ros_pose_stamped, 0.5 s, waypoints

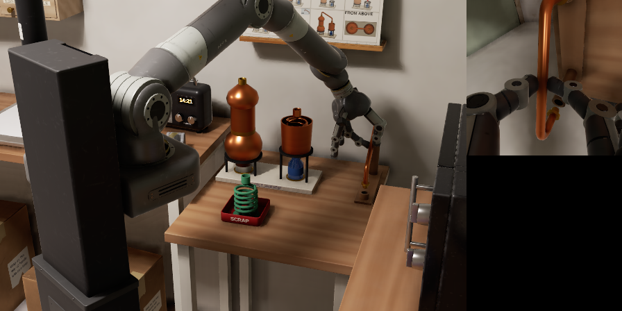R 855 -1 155, 38 -30 -88, -25 88 -40, 8, tips 0 -18 175, 30 110 168, 0 12 178, -30 110 168. Base. Camera -614 -1060 939, 60 68 -42, 74 -67 -2
pose: {position: {x: 0.8554, y: -0.0014, z: 0.1548}, orientation: {x: -0.161, y: 0.955, z: -0.183, w: 0.168}}
gripper: {position: 0.0075}
thumb: {thumb_x: 0.0000, thumb_y: -0.0185, thumb_z: 0.1751}
index: {index_x: 0.0303, index_y: 0.1102, index_z: 0.1682}
middle: {middle_x: 0.0000, middle_y: 0.0124, middle_z: 0.1775}
ring: {ring_x: -0.0303, ring_y: 0.1098, ring_z: 0.1685}
base: {forward: 0.0000, left: 0.0000, turn_left: 0.000}

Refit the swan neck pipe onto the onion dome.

pose: {position: {x: 0.8444, y: 0.0123, z: 0.2460}, orientation: {x: -0.228, y: 0.942, z: -0.169, w: 0.178}}
gripper: {position: 0.0000}
thumb: {thumb_x: 0.0000, thumb_y: -0.0012, thumb_z: 0.1679}
index: {index_x: 0.0303, index_y: 0.0984, index_z: 0.1751}
middle: {middle_x: 0.0000, middle_y: -0.0144, middle_z: 0.1636}
ring: {ring_x: -0.0303, ring_y: 0.0980, ring_z: 0.1753}
base: {forward: 0.0005, left: 0.0000, turn_left: 0.001}
